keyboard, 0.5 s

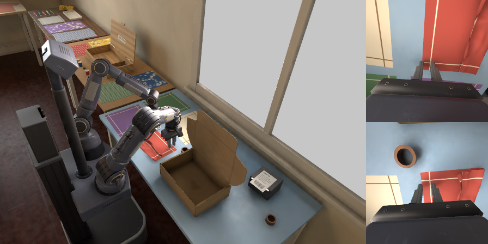R -31 1047 1082, 0 100 0, -79 0 -62, 22. L -145 1049 1229, 0 100 0, -79 -1 -61, 18. Base. Camera 1070, 2 63 78, 100 -3 0

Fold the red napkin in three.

R> d2 f5 s1 x4 L> d1 f3
